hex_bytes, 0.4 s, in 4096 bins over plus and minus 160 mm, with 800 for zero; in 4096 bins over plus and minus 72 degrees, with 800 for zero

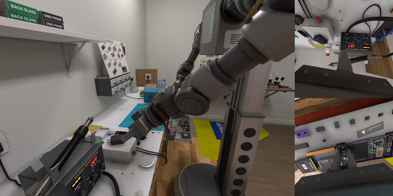R 248 493 908, 0 100 0, 23 0 97, 19. L -83 269 399, -73 66 17, -34 -13 -93, 0. Base. Camera 528, -1 30 95, 100 3 0

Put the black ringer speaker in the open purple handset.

7FF8067AA800800800D36800800800800800800FF3800800800
